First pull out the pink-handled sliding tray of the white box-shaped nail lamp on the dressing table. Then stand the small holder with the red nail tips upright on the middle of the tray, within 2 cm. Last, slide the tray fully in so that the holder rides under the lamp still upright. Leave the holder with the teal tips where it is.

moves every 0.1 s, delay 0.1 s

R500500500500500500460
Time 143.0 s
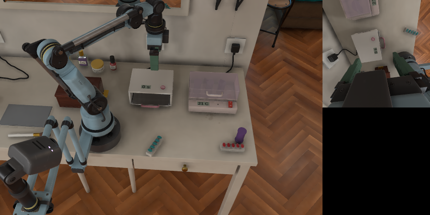C550 R495686464500600500494500400094

R499506498501500500460
R497515494502500500460
R495527489503500500500
R493538485504500500460
R491546482505500500460
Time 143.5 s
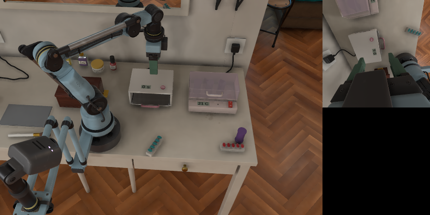C550 R494696460500600504494504400056

R490549480505500500470
R491548480505500499500
R492546482505500499500
R493539484504500500500
R494529488503500500500
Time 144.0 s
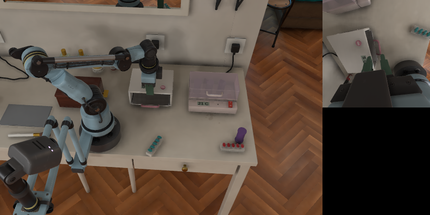C550 R489719451501599513494513401026

R496516493
R498507497
hold
hold
R500501501
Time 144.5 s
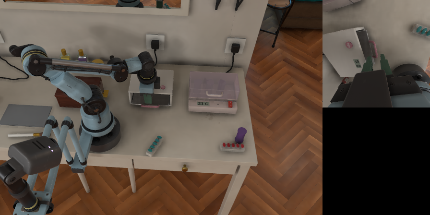C550 R488724449501599514494514401026

R501510502
R500521503
R500530504
R500532505
R500529504
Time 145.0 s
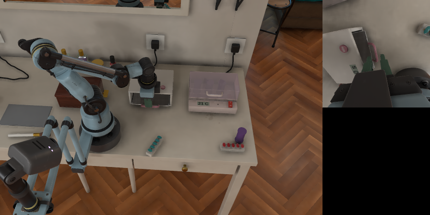C550 R488734451501599514494514401026

R500523503
R500513502
R500505501
hold
R500500500500500500474
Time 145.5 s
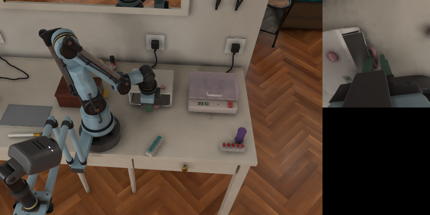C550 R488740452501599514494514401026

R500500500
hold
hold
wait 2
R500500498
R500500492
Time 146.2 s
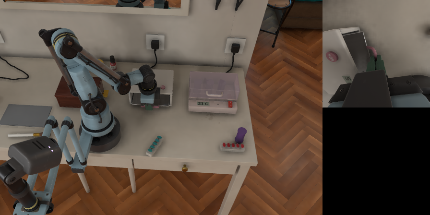C550 R488740452501599514494514401007

R499500483
R498500474
R498500469
R498500466
R498500465
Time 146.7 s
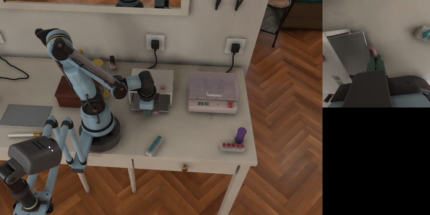C550 R488740441501599515495515401007

R498500465
R498500466
R498500472
R499500479499501500517
R500500488
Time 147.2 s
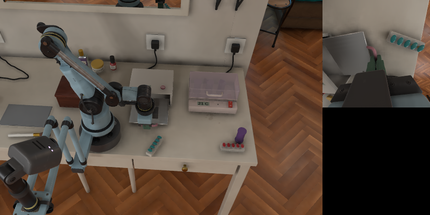C550 R487740426501599515495515401007

hold
hold
hold
hold
hold
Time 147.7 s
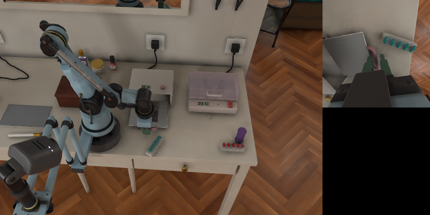C550 R487740424501599514494514401024

hold
R500488498
R501476496500500500526
R510467493499500500500
R522467491
R536477489498500500500
R545490489498500500500
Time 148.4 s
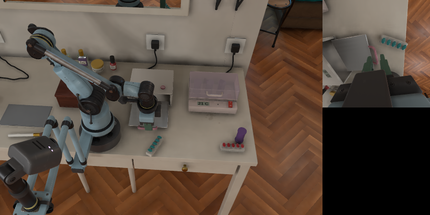C550 R491729421501599513494513401024

R551500490497500500500
R555502489497500500500
R557502488497500500500
R559501487497500500500
R559501488497500500500
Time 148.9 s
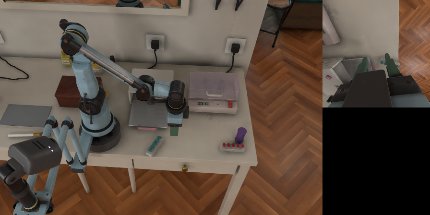C550 R518727415500600508494508401050

R559501488497500500500
R559501488497500499500
R558501488497500499500
R557501488497500499500
R556501489497500500500
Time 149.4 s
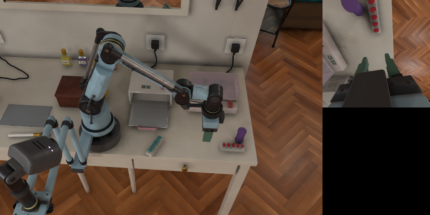C550 R545728410500600504494504400050

R547500491
R536500493498500499500
R521500495
hold
R502499499
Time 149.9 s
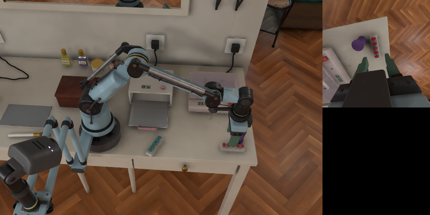C550 R566729406500600500494500400050

R500499500
hold
R500502501
R500508501
R500516501
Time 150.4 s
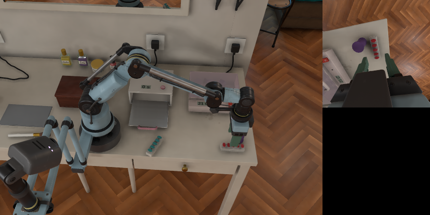C550 R566729406500600500494500400050

R500524501
R500529501
R499528500
R499524500
R500519500
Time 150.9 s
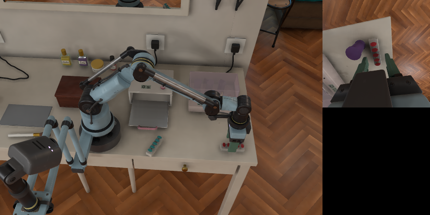C550 R566741406500600500494500400050

R500514500
R500508500
hold
hold
R500500500500500500460
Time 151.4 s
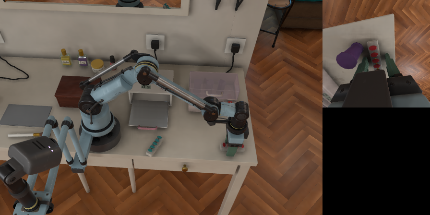C550 R566746406500600500494500400050

R500500500500500500460
R500500500500500500460
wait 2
R500499500500500500461
hold
R500500500
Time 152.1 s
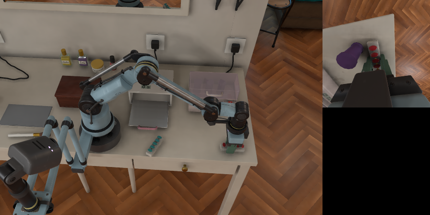C550 R566746406500600500494500400025

R500498500
R498488501
R495475502
R488463506
R478459510
R464471517
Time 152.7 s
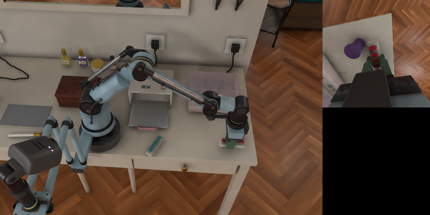C550 R563735408500600500494500400025

R452486522
R446497525
R445499524
R445500525
R444500525
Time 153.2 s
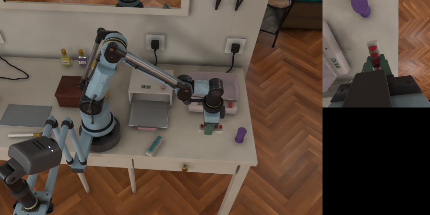C550 R541729417501600500494500400025

R444501525
R445500525
R446500525
R445500526
R446502526
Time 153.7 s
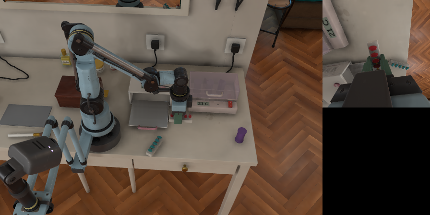C550 R511729430501600500494500400025

R449504525
R456510525
R464515524
R473515521
R481512516
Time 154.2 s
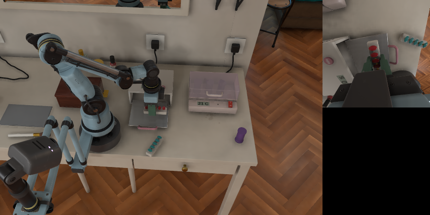C550 R491733441501600500494500400025

R490507509
hold
hold
hold
R501505500
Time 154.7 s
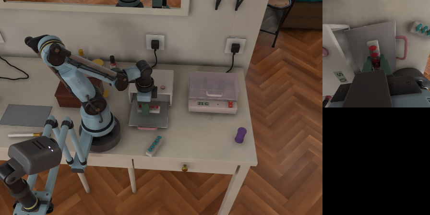C550 R485737445500600500494500400025

R501510500
R500513500
R500512500500501500519
R500508501
hold
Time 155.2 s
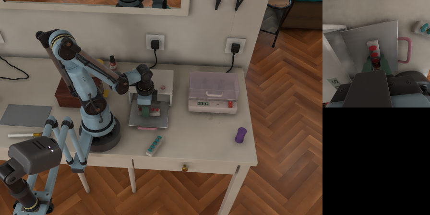C550 R486741445500600500493500400025

R500500500
hold
hold
R500498500
R500490500
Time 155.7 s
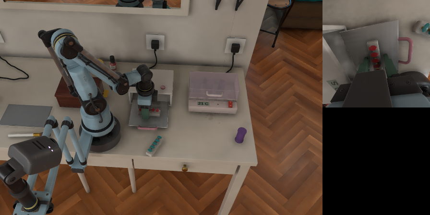C550 R486741445500600500493500400044

R500480499500500500460
R500472491500500500460
R500471480500500500460
R501480464
R502493452499500500470
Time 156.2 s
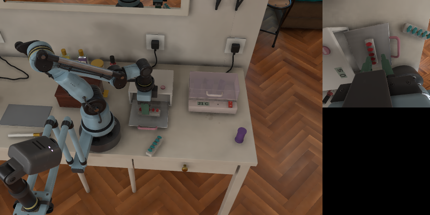C550 R486730438500600501493501400016

R501503449
R501507453
R500511466
R500513478
R500510489
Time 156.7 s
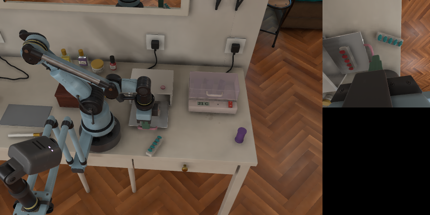C550 R486734419500600500493500400000

R500504495
hold
hold
hold
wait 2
R500509501
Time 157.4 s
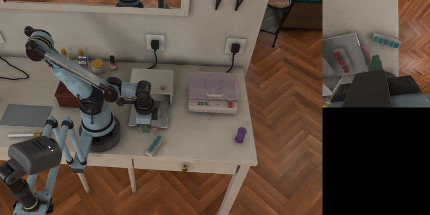C550 R486735418500600500493500400000

R501517502
R501516507
R501509512
R501503519
R501501524
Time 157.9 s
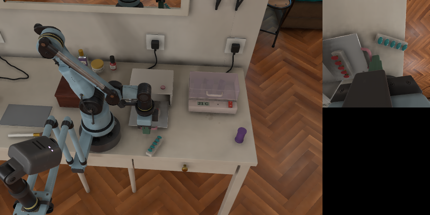C550 R487740422500600499493499400000

R502500530
R502500533
R503500536
R503500536
R502500532
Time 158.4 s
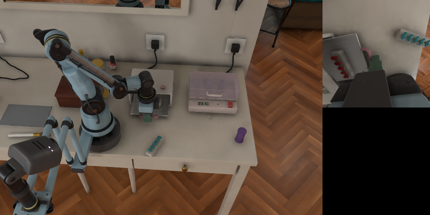C550 R488740437500600499493499400000

R502500528
R501500522
R501500516
R501500508
hold
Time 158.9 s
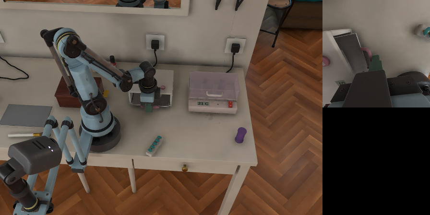C550 R488740448500600499493499400000

R500500501
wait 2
R499493494
R499486487501500500540
R499476481500500500540
R499469479500500500540
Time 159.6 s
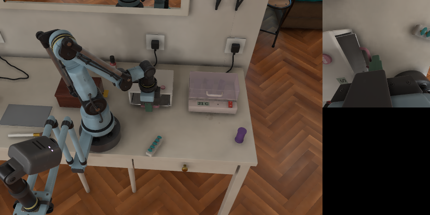C550 R488737445500600500493500400000

R499464480500500500540
R499464482500500500540
R499470486499500500540
R498479490499500500540
R499489495500500500540
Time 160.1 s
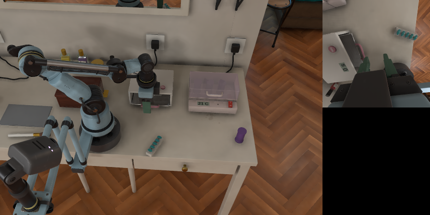C550 R488722437500600500493500400049

R500496498500500500530
hold
hold
hold
hold
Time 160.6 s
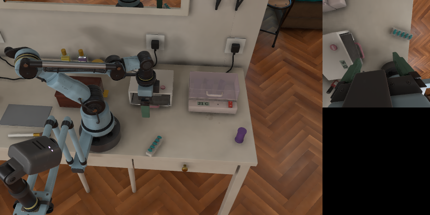C550 R487719436500600500493500400094

hold
hold
hold
hold
hold
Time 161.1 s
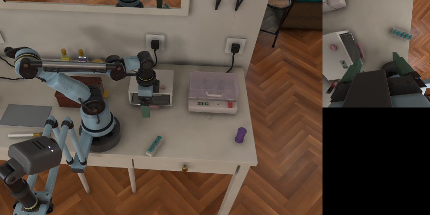C550 R487719436500600500493500400094

hold
hold
hold
hold
hold
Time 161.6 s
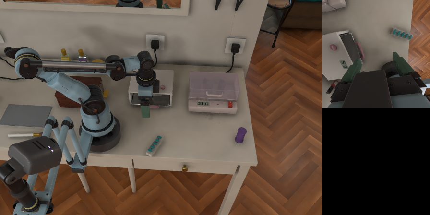C550 R487719436500600500493500400094

done
